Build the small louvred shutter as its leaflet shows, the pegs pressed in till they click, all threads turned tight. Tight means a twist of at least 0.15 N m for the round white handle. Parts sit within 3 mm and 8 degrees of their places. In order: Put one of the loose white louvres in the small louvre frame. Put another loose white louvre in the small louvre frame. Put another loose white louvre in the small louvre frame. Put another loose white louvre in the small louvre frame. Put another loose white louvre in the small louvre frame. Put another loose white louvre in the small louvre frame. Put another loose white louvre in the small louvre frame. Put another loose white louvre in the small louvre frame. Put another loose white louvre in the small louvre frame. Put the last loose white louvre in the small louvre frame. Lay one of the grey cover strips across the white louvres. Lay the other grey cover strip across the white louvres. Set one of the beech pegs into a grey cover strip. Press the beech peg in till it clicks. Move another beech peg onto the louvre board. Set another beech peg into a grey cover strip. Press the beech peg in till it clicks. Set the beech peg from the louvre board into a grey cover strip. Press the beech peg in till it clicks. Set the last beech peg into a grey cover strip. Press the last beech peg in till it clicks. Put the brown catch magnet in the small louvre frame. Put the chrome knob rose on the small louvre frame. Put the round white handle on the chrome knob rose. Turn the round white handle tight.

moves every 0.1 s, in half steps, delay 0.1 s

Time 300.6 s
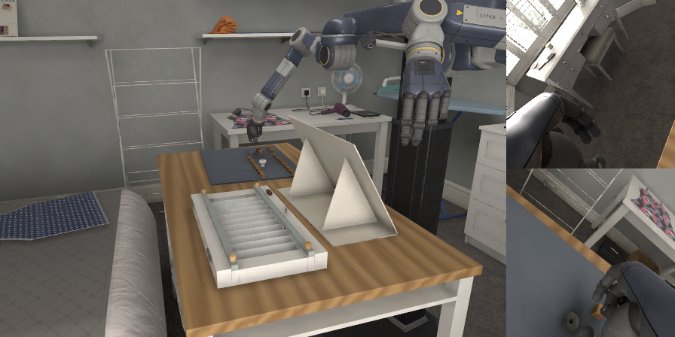C518 R496609670500600499473501596020t516523606i517571608m506543574r490541565l479539559e552497654 L571540416500600500529500596021t514471624i524435626m506435625r490460566l479461560e655500423

hold
hold
hold
R502498498
R502498498
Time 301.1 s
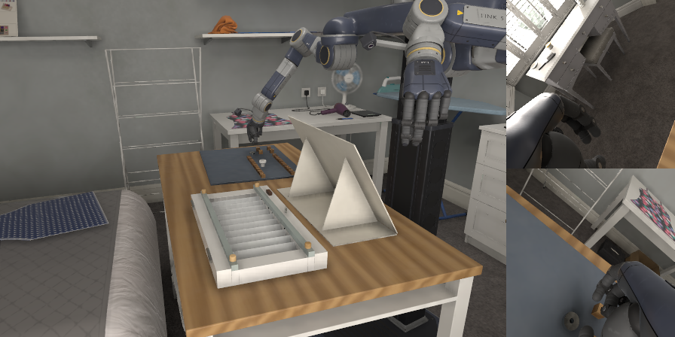C518 R496608669500600500473500596020t516523606i517571608m506543574r490541565l479539559e552497654 L571540415500600500529500596021t514471624i524435626m506435625r490460566l479461560e655500423

hold
hold
R502522500
R502542500
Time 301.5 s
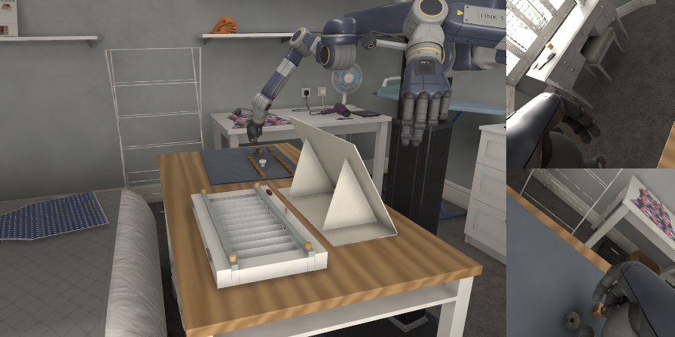C518 R496610669500600500473500596020t516523606i517571608m506543574r490541565l479539559e552498654 L571541415500600500529500596021t514471624i524435626m506435625r490460566l479461560e655500423

R500550500
R500548502
R502538500
R502524500
